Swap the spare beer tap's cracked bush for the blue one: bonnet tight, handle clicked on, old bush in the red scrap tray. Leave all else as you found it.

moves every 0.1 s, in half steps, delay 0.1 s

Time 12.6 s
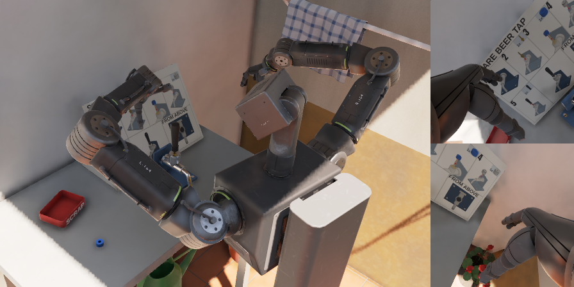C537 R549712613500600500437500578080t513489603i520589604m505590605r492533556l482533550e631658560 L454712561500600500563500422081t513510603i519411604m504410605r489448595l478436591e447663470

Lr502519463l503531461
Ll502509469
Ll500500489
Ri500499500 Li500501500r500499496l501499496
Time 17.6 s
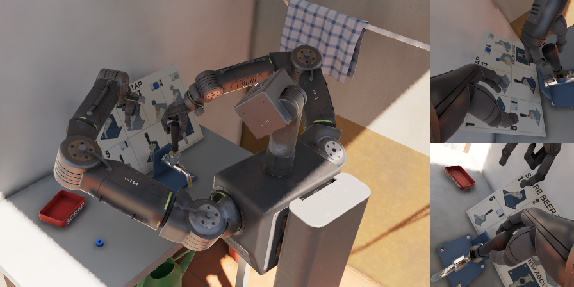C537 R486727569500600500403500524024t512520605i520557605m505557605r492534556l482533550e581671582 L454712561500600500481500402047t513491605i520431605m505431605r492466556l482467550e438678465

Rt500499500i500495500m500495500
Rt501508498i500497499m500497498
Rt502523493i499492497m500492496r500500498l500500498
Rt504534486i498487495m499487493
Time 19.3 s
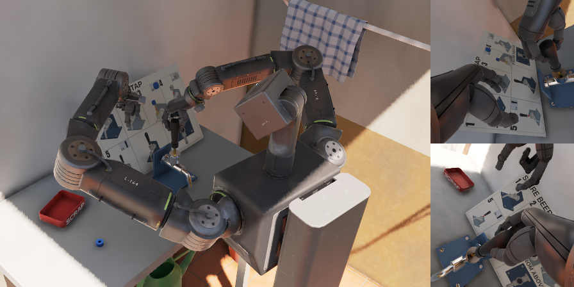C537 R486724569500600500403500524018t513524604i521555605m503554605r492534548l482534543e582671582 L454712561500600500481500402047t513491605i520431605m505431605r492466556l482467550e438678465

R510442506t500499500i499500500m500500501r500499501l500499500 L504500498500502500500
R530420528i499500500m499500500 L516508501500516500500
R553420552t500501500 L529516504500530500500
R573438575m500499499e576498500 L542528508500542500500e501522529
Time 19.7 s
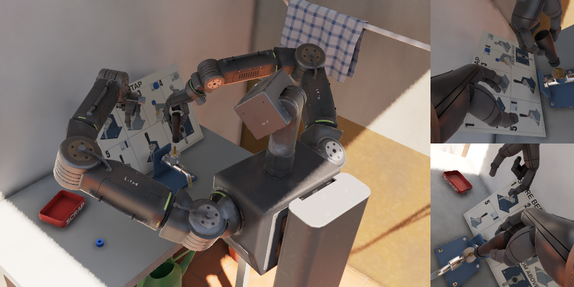C537 R489715572500600500403500524022t513521604i521556606m503555606r492534548l482533543e587669581 L455713561500600500476500403047t513491605i520431605m505431605r492466556l482467550e438679467

R586464591i499498500m503499500r500500507l501499507e584512503 L553536512500546500500
R592488599t500508499i499496499m503497499r500500506l501499506e588518501 L564542515500548500500
R596506602t501512497i499494498m502495498r500501502l500501502e585524500 L568546515500548500500
R595522600t501513496i499493498m500494497r500500498l501500498e579526496 L570548514500546500500
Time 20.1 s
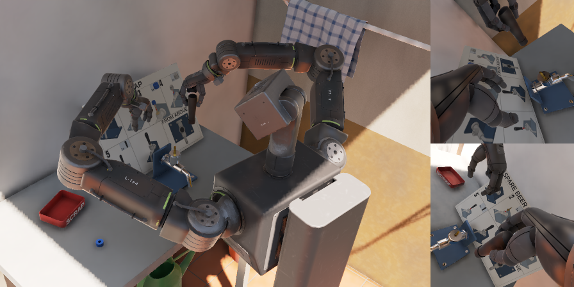C537 R503709587499600500403499524021t513521605i520556606m505556606r492533554l482532549e603671581 L464719564500600500451500413047t513491605i520431605m505431605r492466556l482467550e438683473

R590534596t501512497i499494499l501500498e570530496 L570548514500546500500
R579550581r500500498l501500498 L569548512502546499500
R565564566t501512497i499494498m500494498r500500498l500500498e543534501 L566546512502548499500
R545568545r500500498e525522501 L559542511501548497500
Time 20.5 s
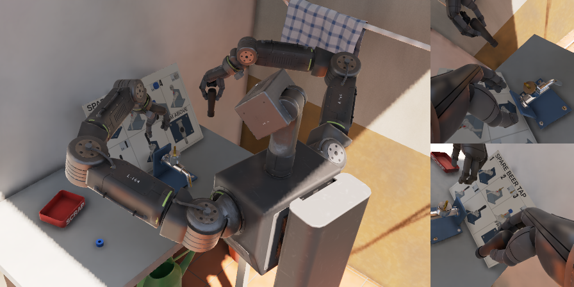C537 R517715603499600500403499524021t513522604i520555606m505555605r492533551l483533546e614677581 L475727566499600500430500429047t513491605i520431605m505431605r492466556l482467550e440689481

R526562525r500500498l500500498 L552538510499546498500
R511542508 L545532509500536500500
L538526505500524500500
Rt502513497r499501499l500501499 L525516501
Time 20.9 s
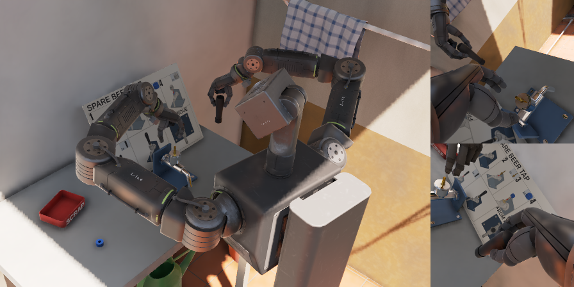C537 R522725608500600500403500524021t513522604i520555605m505555605r492533549l482533544e616679581 L484734569500600500414500449047t513491605i520431605m505431605r492466556l482467550e443694488

hold
L503502496500502500500
hold
Rr500501499l500501500
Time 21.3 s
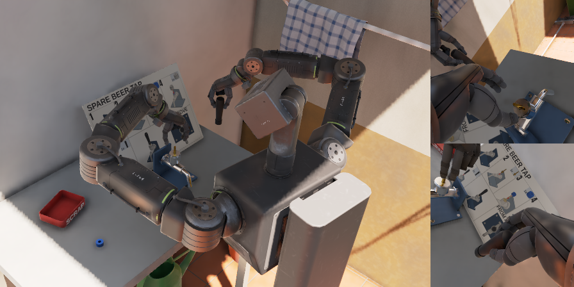C537 R522726608500600500403500524020t514522604i520556605m505555605r491534548l482534543e616679581 L487735569500600500412500452047t513491605i520431605m505431605r492466556l482467550e444695489

R501498497
R501498497
hold
R500496496 L500496496
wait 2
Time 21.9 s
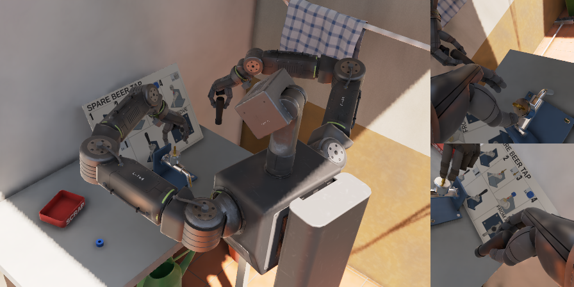C537 R522725608500600500403500524020t514522604i520556605m505555605r491535547l482535543e616679581 L486735569500600499412500452047t513491605i520431605m505431605r492466556l482467550e444695489

L498498496
hold
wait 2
L501520497t500496500i500501500m500501500
L501540497t500492500i500504500m500503500r500500498l501500498
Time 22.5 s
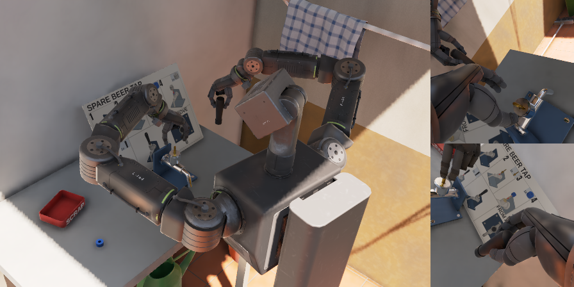C537 R522725608500600500403500524020t514522604i520556605m505555605r491535547l482535543e616679581 L486736569500600500412500452047t513490605i520431605m505431605r492466556l482467550e444695489

L499556498t500497500i500501500m500501500r500500499l501500500
L498560496t500502500r500500501e498528501
L498558496i500499500r500500501l500500501e499528503
L500552496e500522500
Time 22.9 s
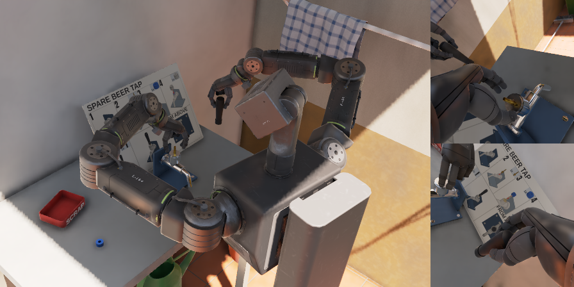C537 R522725608500600500403500524020t514522604i520556605m505555605r491535547l482535543e616679581 L486746569500600499412500452043t513488605i520432605m505432605r492466556l482467550e443700489

Re494500501 L501534497
L501518497
hold
hold
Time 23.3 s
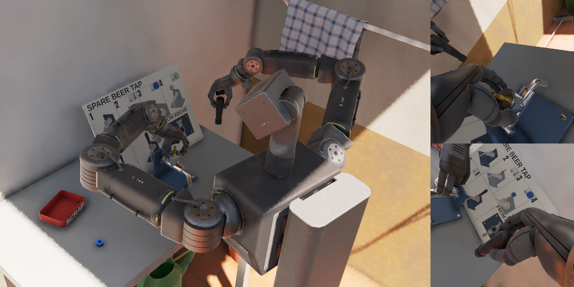C537 R522725608500600500403500524020t514522604i520556605m505555605r491535547l482535543e616679581 L486750569500600499412500452044t513489605i520432605m505432605r492466556l482467550e444701489

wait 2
L500498496502498499500t500495500i500505500m500505500
L500498496502496499500
L501498497500494500500t500495500i500505500m500505500
L501498497500490500500t500495500i500505500m500505500
